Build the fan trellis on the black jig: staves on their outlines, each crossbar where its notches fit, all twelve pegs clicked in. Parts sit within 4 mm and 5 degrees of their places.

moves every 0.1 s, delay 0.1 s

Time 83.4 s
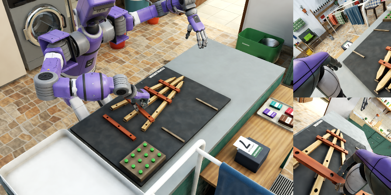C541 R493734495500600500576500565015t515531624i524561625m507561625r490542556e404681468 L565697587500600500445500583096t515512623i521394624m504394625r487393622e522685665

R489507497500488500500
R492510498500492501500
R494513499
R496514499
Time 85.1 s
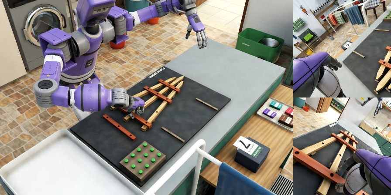C541 R489744493501600504566497575015t515531624i524561625m507561625r490542556e402689467 L565697587500600500445500583096t515512623i521394624m504394625r487393622e522685665

R500501500
R501501500
R500503500
hold
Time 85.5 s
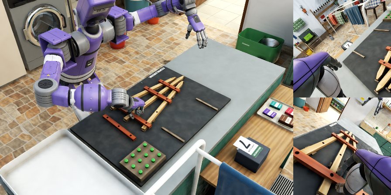C541 R489744493500600504566497575015t515531624i524561625m507561625r490542556e402688467 L565697587500600500445500583096t515512623i521394624m504394625r487393622e522684665

R500501500
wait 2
Rt501510497i499495498m499495498
R500499500t500499500i500499500m500499500
Ri500501500m500501500
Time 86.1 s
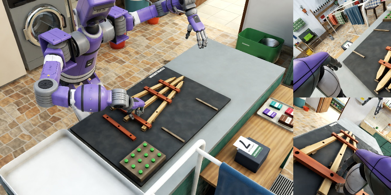C541 R489745493500600504566497575016t515530624i524561625m507561625r490542556e402688467 L565697587500600500445500583096t515512623i521394624m504394625r487393622e522684665

R500499500t500499500i500502500m500502500
R500498500t500499500i500503500m500503500
R500496500t500498500i500503500m500503500
R500490500t500494500i500507500m500507500r500499504
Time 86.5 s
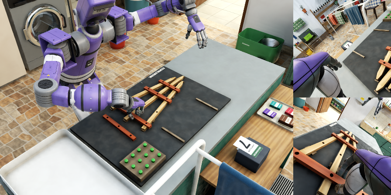C541 R489744493500600504566497575021t515528624i524564625m507564625r490542556e402688467 L565697587500600500445500583096t515512623i521394624m504394625r487393622e522684665

R499483499t500495500r500498506
R496477494500501500500r500498507
R492476488499501500500r500499506
R486483480499501500500e486491500
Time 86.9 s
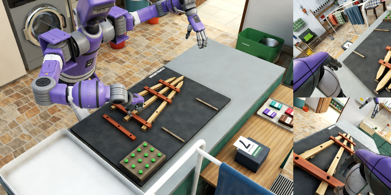C541 R487735491501600503567497574032t515523624i524570625m507570625r490540563e400685467 L565697587500600500445500583096t515512623i521394624m504394625r487393622e522684665

R481492473499501500500e483495500
R480498472499502501500r500500501
R481501474
R485505479498501501500
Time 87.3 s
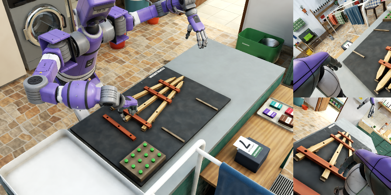C541 R480733480500600502568498573032t515523624i524570625m507570625r490540566e393684467 L565697587500600500445500583096t515512623i521394624m504394625r487393622e522685665

R487509482
R492513488
R495515492
R498514497
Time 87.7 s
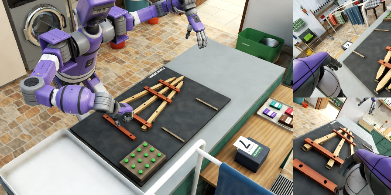C541 R476738474500600501569500573032t515523624i524570625m507570625r490540566e390686467 L565697587500600500445500583096t515512623i521394624m504394625r487393622e522685665

R500511499
R500506500
hold
R500500500
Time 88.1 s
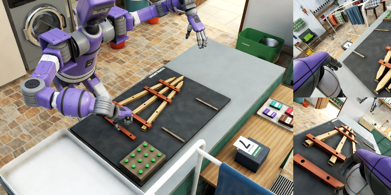C541 R476741474500600500569500573032t515523624i524570625m507570625r490540566e390688467 L565697587500600500445500583096t515512623i521394624m504394625r487393622e522685665

hold
R500501500
R500505501
R500509501e501499500
R500511500
R500510500
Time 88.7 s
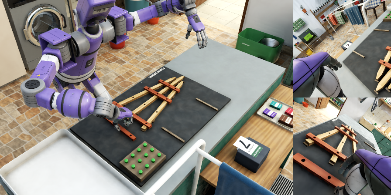C541 R476744474500600500569500573032t515523624i524570625m507570625r490540566e390688467 L565697587500600500445500583096t515512623i521394624m504394625r487393622e522684665

R500509500500501500500
R500507500
hold
hold
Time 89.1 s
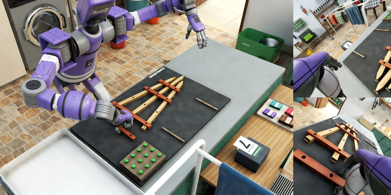C541 R476747474500600500569500572032t515523624i524570625m507570625r490540566e390689467 L565697587500600500445500583096t515512623i521394624m504394625r487393622e522684665

hold
Rt500505500i500495500m499494500
hold
Ri500495500m500494500
Rt500504500i500495500m500494500
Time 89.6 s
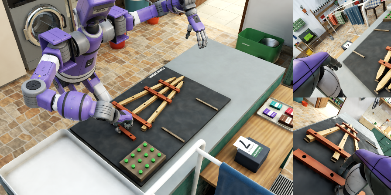C541 R476747474500600500569500572023t515527624i524566625m506565626r490540566e390689467 L565697587500600500445500583096t515512623i521394624m504394625r487393622e522684665

Rt500504500i500495500m500495500
Rt500504500i500495500m500494500
Rt500499500i500494500m500499499
Rt500505498i499498499m500497498
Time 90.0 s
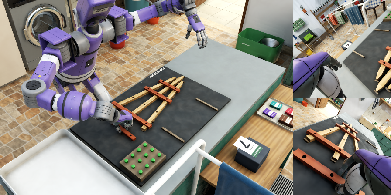C541 R476747474500600500569500572017t515529625i524561626m506561626r490540566e390689467 L565697587500600500445500583096t515512623i521394624m504394625r487393622e522684665

Rt501514496i498495498m500494497r500501498
Rt502522493i498493497m499491496r500500497
R500496500i499491497r500500497
R500488500i499491497m499490496r500500497
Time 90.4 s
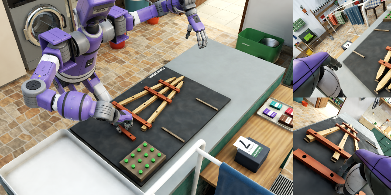C541 R476747474500600500569500572015t515530624i523560625m506560625r490540563e390689467 L565697587500600500445500583096t515512623i521394624m504394625r487393622e522684665

R501479501r500500497
R502473502
R508473509500499500500r500501497
R517479521e514490499
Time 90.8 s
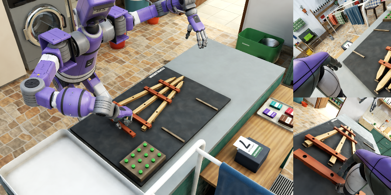C541 R476738474500600500569500572015t515530624i524560625m506560625r490540560e391686467 L565697587500600500445500583096t515512623i521394624m504394625r487393622e522684665

R525487530e521490499
R529494536500499500500r500501498e525492500 Le500499500
R530498537e528494501
R529500536
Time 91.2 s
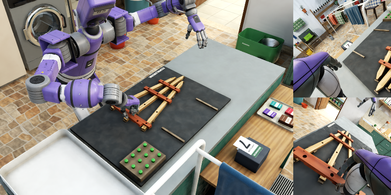C541 R487733488500600500568500573015t515530624i524560625m506560625r490542557e401682468 L565697587500600500445500583096t515512623i521394624m504394625r487393622e522684665

R527501534r500501499
R525499531500499499500
R522500527e526494505
R521500525e524495505 Le500501500
